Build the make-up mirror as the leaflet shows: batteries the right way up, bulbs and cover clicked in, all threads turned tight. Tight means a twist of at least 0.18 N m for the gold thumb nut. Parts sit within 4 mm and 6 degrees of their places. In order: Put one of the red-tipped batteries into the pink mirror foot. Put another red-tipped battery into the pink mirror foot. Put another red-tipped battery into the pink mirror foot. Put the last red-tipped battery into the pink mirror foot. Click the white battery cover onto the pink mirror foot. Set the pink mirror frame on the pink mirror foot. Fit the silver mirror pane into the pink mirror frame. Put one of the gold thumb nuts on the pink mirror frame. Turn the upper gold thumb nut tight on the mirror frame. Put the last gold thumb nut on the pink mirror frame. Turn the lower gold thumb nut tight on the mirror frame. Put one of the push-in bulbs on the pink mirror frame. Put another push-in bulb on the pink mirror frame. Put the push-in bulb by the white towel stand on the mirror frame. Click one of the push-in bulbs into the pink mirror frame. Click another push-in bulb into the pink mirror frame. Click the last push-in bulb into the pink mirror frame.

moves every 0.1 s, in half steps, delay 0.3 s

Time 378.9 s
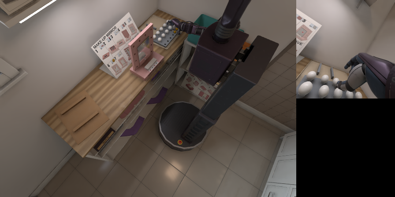C564 R532717521453582532459447574025t513513604i513566605m505536563r492534556l482533550e619680455

R527520534476518474500
R527520534476518474500
R527522534476518474500
R525524534476518474500
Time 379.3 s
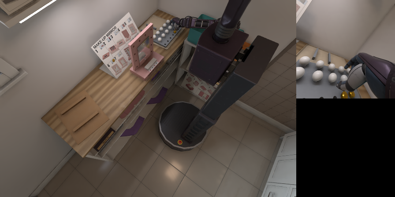C564 R539722528473594522461469587025t513513604i513566605m505536563r492534556l482533550e616670466

R523532532476516474500
R522542530480514476500
R513544517487510485500
R505540506
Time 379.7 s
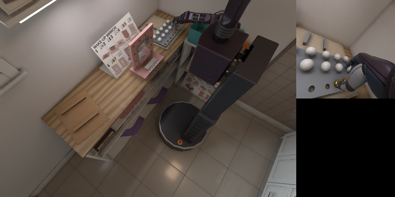C564 R546728535493600506470492595025t513513604i513566605m505536563r492534556l482533550e608667471

R502524500498502498500
hold
hold
hold
